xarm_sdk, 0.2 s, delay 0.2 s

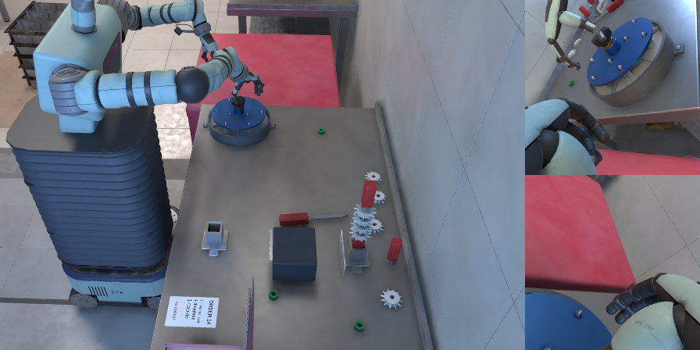R 513 130 110, -2 0 -100, 73 68 -1, 65, tips 39 -4 100, 18 74 106, 4 74 106. L 363 328 102, 0 0 -100, -73 69 0, 27, tips 13 -12 90, 13 -66 91, 5 -36 62. Base. Camera 618 -1266 1089, -3 72 -69, 100 4 0
right.set_servo_cartesian([513.0, 129.6, 109.8, -179.2, -0.7, 132.9])
right.set_gripper_position(686)
right.move_thumb(39.0, -3.6, 99.7)
right.move_index(17.8, 74.2, 105.8)
right.move_middle(3.5, 74.0, 105.6)
left.set_servo_cartesian([363.0, 328.3, 101.7, -179.7, 0.1, -133.3])
left.set_gripper_position(285)
left.move_thumb(12.9, -11.8, 90.3)
left.move_index(13.2, -66.5, 91.2)
left.move_middle(5.1, -36.3, 61.9)
base.move(0.0, 0.0, 0.0)

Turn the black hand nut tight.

right.set_servo_cartesian([492.8, 88.3, 107.3, -179.5, -0.2, 134.1])
right.set_gripper_position(598)
right.move_thumb(6.1, 5.1, 102.3)
right.move_index(17.8, 74.9, 105.7)
right.move_middle(3.6, 74.7, 105.6)
left.set_servo_cartesian([365.0, 324.7, 102.3, -179.9, 0.2, -133.3])
left.set_gripper_position(283)
left.move_thumb(13.1, -11.8, 90.3)
left.move_index(13.0, -67.3, 91.2)
left.move_middle(5.1, -36.2, 61.9)
base.move(0.4, -0.5, -0.1)
